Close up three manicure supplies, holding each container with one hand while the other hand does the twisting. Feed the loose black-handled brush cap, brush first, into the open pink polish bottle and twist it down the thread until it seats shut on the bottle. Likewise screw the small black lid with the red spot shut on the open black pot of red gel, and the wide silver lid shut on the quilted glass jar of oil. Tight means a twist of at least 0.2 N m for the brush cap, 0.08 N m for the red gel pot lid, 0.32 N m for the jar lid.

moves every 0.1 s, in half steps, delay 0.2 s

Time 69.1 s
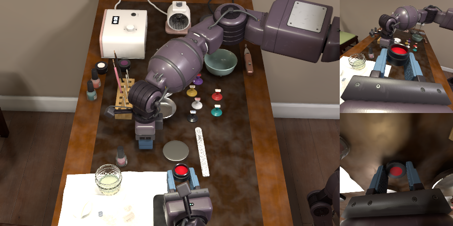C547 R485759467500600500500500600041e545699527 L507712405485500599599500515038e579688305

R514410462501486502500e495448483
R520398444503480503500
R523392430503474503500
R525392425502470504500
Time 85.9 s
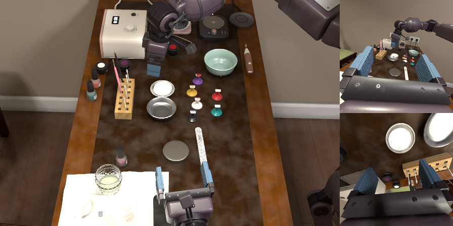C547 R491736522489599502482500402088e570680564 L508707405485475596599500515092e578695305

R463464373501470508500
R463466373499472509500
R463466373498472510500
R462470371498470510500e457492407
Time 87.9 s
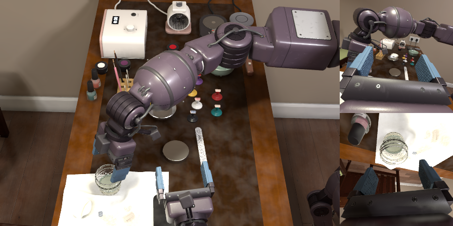C547 R462736428473595483552500415088e541689490 L508707405485475596599500515092e578695305

R498510501
R498520501
R498534501500498500500
R497542499
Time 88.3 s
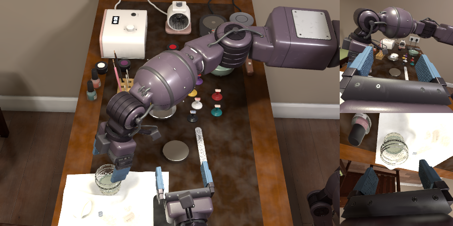C547 R462736428472595483552500415088e541690490 L508707405485475596599500515092e578695305

R497542499
R498536501499500498500
R498524501
R500514500
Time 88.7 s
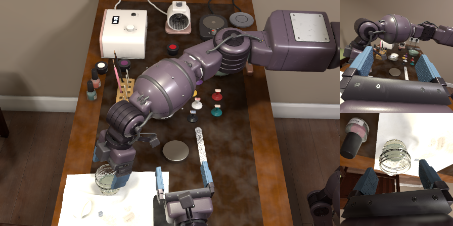C547 R461743428473595483553500415088e541694490 L508707405485475596599500515092e578695305

hold
hold
hold
R500500500500500500460
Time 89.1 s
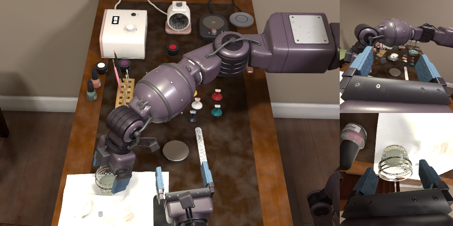C547 R461748428473595483553500415088e541696489 L508707405485475596599500515092e578695305

R500500500500500500460
R500500500500500500460
hold
R500500500500500500460
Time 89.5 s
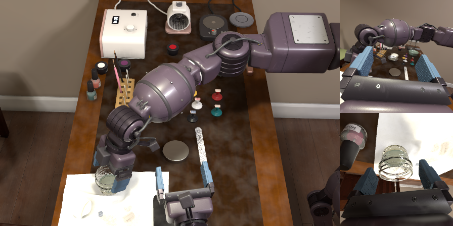C547 R461748428473595483553500415088e541696489 L508707405485475596599500515092e578695305

R500500500500500500460
R500500500500500500490
R500500500500500500490
R500496500500500500490
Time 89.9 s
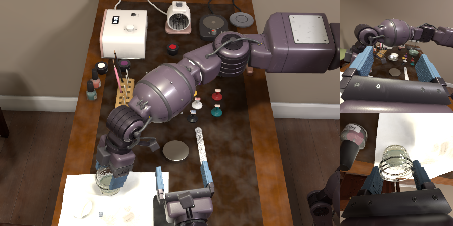C547 R461748428473595483553500415064e541696489 L508707405485475596599500515092e578695305

R500488500
R502468499500498500500
R506442498501494502500
R514418492501488502500
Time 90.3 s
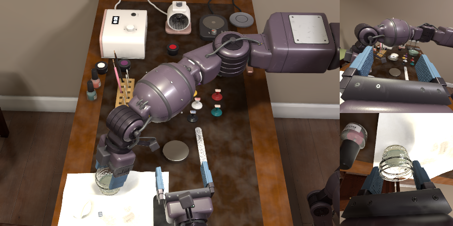C547 R461747428474595483553500415064e541696489 L508707405485475596599500515092e578695305

R526404485500480500500
R535396479499474498500
R538394478499470498500
R540394477500470500500
